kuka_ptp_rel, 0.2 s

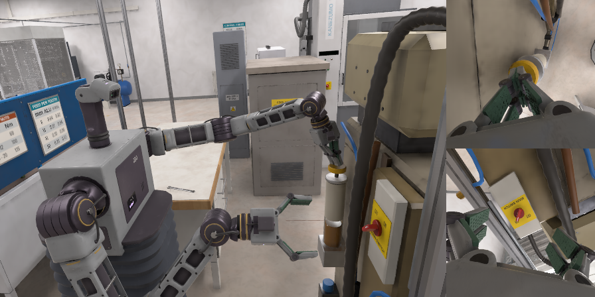R joints 12 9 -5 131 -3 -53 58, 646 -243 1290, 100 0 -1, 1 70 71, 112. L joints 90 22 -65 56 -115 91 -37, 808 188 1268, 37 -2 -93, -85 -40 -33, 0. Torso joints 463. Camera 520 -848 1729, -11 93 -36, 99 9 -8

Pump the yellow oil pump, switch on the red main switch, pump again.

R: PTP_REL {A1 -0.13, A2 0.01, A3 0.02, A4 0.23, A5 -0.02, A6 -0.05, A7 0.00}
L: PTP_REL {A1 2.38, A2 0.80, A3 0.69, A4 1.94, A5 1.12, A6 3.19, A7 0.92}
L: GRIP(0.3)
